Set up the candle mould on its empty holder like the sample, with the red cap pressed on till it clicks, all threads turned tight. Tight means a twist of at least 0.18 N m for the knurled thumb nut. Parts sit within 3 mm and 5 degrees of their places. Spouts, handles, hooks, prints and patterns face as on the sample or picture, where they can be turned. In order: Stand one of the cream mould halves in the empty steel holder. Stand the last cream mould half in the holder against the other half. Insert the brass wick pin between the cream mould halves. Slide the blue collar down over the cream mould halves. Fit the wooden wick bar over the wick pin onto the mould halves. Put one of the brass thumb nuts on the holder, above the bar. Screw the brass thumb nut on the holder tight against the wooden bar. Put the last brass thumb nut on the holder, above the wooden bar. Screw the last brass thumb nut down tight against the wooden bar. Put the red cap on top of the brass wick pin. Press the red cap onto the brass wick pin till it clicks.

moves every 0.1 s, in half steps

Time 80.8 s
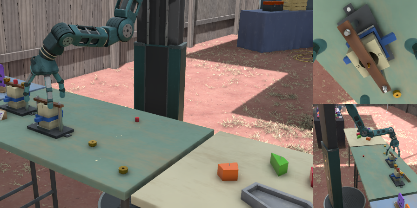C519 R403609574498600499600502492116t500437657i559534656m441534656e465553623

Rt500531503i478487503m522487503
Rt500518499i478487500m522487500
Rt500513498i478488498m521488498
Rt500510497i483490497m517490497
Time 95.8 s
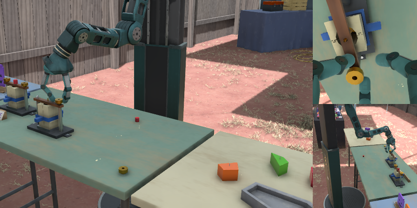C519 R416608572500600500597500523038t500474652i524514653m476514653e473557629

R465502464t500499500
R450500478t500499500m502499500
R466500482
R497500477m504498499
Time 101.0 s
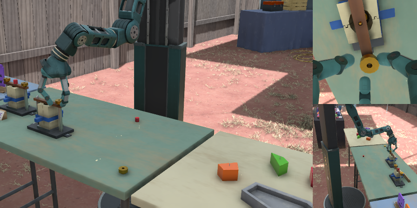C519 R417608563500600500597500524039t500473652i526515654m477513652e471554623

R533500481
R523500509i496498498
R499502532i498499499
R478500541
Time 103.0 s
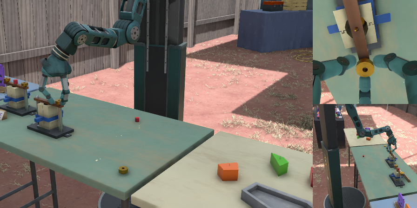C519 R416608567500600500597500523029t500477652i520511652m481511652e472555625

Rt500504500i496498500m504498500
Rt500504500i496498500m499500500
Rt500504500i496498500
Rt500505498i493496497m508495497
Rt500515492i480489488m522487488
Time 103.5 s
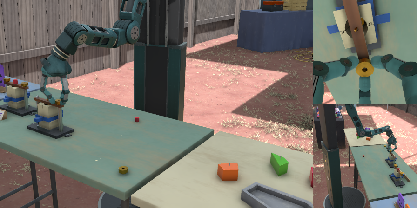C519 R416608567500600500597500523023t500480652i517510652m482510652e472555625

Rt500516491i479488486m523487487
Rt500518491i477487485m524486486
R500500500t500521488i474485481m527485482
Rt500522488i472484480m529484481
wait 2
R500500500500542500500
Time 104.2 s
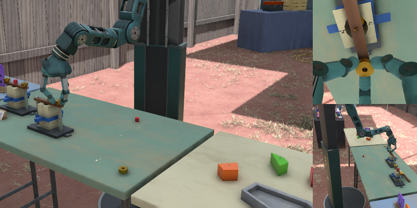C519 R416608567500600500598500521021t500482651i516509651m483510652e472555625

R500500500500586500500
R500500500500606500500
R500500500502608499500
R502500499502608499500t500523487i470482478m530483479
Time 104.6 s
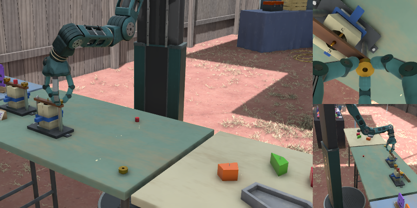C519 R416608567500600500586500450021t500482651i516509652m484509652e468551615

R502500499500608500500t500526484i467480474m533481475
R502498499500608500500t500529481i464478469m536480470
R502498499500602500500t500531480i463477467m537479469
R502498499502568499500i463477467
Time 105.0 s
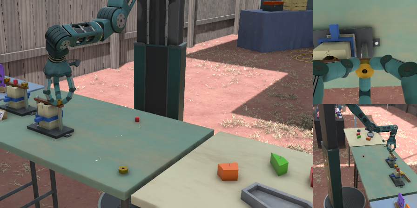C519 R417608568500600500533500406019t500483650i514508651m482510652e460542605

Rt500528482i465479469m539478467
R496498497500508500500
hold
hold
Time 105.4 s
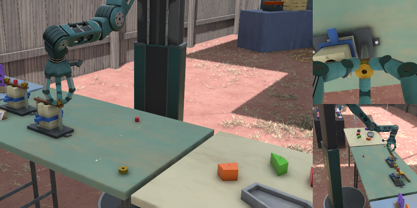C519 R417608568500600501528501404019t500483650i513508651m482510652e458540604

Rt500522487i473484479m532481477
Rt500508497i490494495m512493495
Rt500499500i501500500m500500501
Rt500499500m499500500
Rt500498499i501501499m499500499
Rt500498499i501500499m499501499
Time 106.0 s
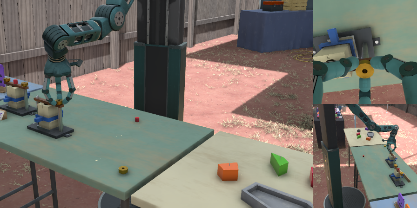C519 R416608568500600501527501404025t500481651i516509652m480512653e458540604

Rt500495500i504503500m497502500
Rt500495501i506504500m497502500
Rt500495502i507504501m498501500
R500500500i504502501
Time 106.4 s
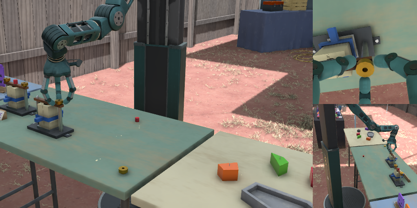C519 R416608567500600500527500404035t500476651i522513652m477513652e458540604

Rt500498501
hold
hold
R500492500488500511500
R503482501477498521500
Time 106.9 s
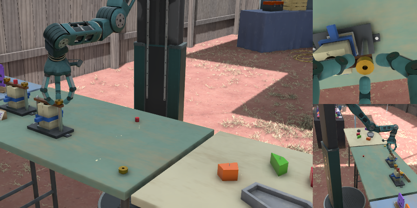C519 R416607567495600495527496404037t500474652i524514652m477513652e459542605

R509466500473492525500
R515454490476484524500
R526456473483466520500
R533468456493450517500
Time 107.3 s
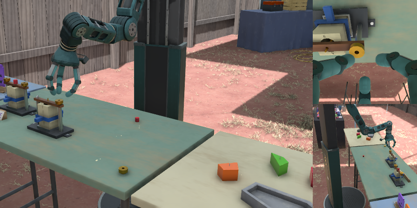C519 R420598563482596478544488411037t500474652i524514652m477513652e469551616

R540480447499442516500
R543486444502440517500
R546488445500438518500
R548486446500440518500
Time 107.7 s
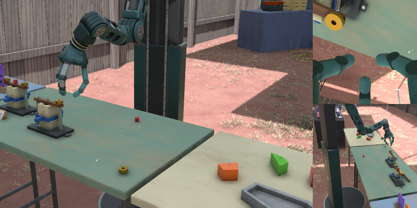C519 R428595551482594471579496438037t500474652i524514652m477513652e476553617

R551486446502440517500
R551486442502440517500
R552488439502440517500
R553486441505440518500
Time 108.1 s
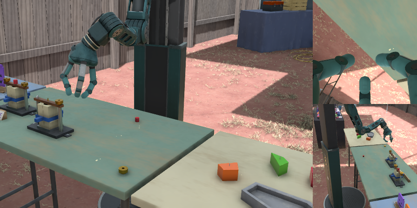C519 R439592539484593466597508477037t500474652i524514652m477513652e481554617

R555486440507440517500
R555484440508442516500
R555486440510442515500
R555486440512440514500
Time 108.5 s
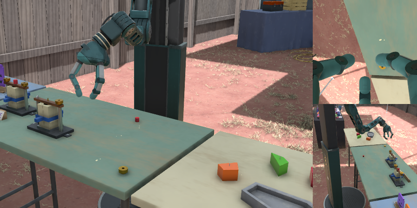C519 R451589527487593467596520520037t500474652i524514652m477513652e484553614

R555486440514440513500
R554484438517442511500
R555486440521442510500
R553486441522442507500
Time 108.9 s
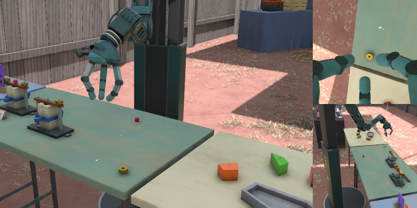C519 R462587514492597476577521560037t500474652i524514652m477513652e486548605

R551486442522442504500
R551484442524444503500
R551484442525444500500
R548486446524446499500
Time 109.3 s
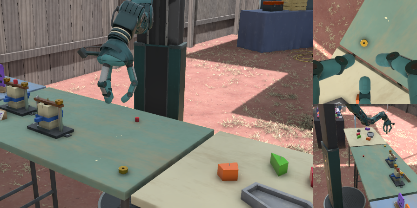C519 R473584503497600491546509588037t500474652i524514652m477513652e487537591

R539488457519456497500
R527492470514468497500
R514496484508484498500
hold
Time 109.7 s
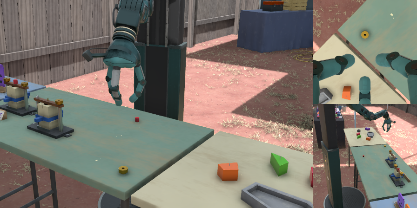C519 R478582497499600500528500596037t500474652i524514652m477513652e487525580

hold
hold
hold
R500506500
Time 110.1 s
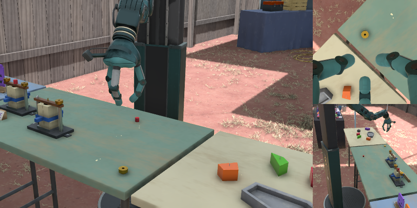C519 R478582498500600500528500596037t500474652i524514652m477513652e487525580

R500516500e498518501
R500530500e498532501
R500540500e498544501
R500546500e500544500
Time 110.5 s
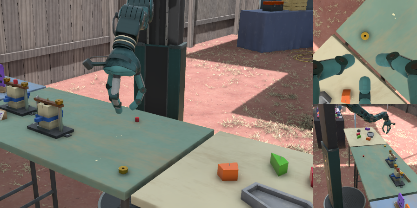C519 R478589498500600500528500596037t500474652i524514652m477513652e487530580

R500556500e500544500
R500552500e500542500
R500544500e500542500
R500538500e498542501
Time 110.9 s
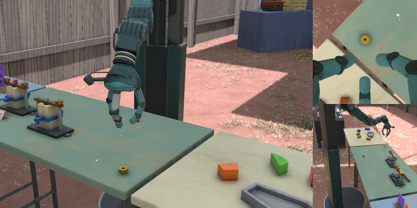C519 R478600498500600500528500596037t500474652i524514652m477513652e487539580

R500542500e498542501
R500544500e500542500
R500542500e500542500
R500538500e498542501
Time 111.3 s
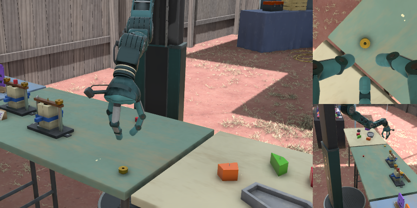C519 R478608498500600500528500596037t500474652i524514652m477513652e487548580

R500538500e500542500
R500542500e500542500
R500542500e500542500
R500540500e498542501
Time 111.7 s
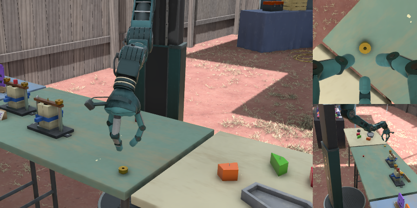C519 R478617498500600500528500596037t500474652i524514652m477513652e487556580

R500540500e498542501
R500540500e498542501
R500542500e500542500
R500540500e500542500
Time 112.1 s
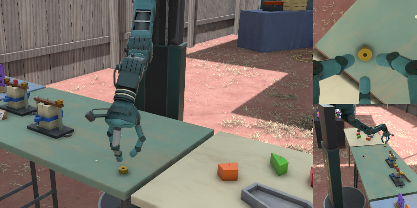C519 R478626498500600500528500596037t500474652i524514652m477513652e487565580

R500534500e500542500
R500524500e498536501
Re500520500
hold
